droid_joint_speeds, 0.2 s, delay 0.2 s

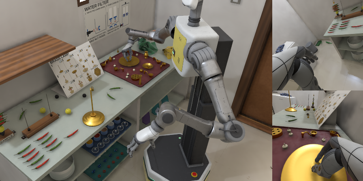R joints -2 51 27 52 87 -89 -61, 323 -699 32, -18 37 -91, 93 36 -3, 3, tips 16 37 134, 17 65 135, 7 47 71, -11 45 63. L joints -18 48 14 135 37 -79 30, 422 498 224, 0 0 -100, -99 -17 0, 104, tips 9 10 133, 25 -112 135, 7 -113 135, -11 -113 131. Torso joints 842. Base. Camera 601 1301 1189, -14 -79 -60, -99 16 2

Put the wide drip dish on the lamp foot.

[-0.25, -0.10, 0.09, 1.07, 0.07, -0.06, 0.76, 1.00, 0.000, 0.000, 0.000, 0.000, 0.000, 0.000, 0.000, 0.005, -0.005, 0.000, 0.005, -0.003, 0.01, 0.00, -0.01, 0.00, -0.01, -0.01, 0.01, 0.00, 0.000, 0.000, 0.000, 0.000, 0.000, 0.000, 0.000, 0.000, 0.000, 0.000, 0.000, 0.000, 0.000, 0.000, 0.000, 0.00]
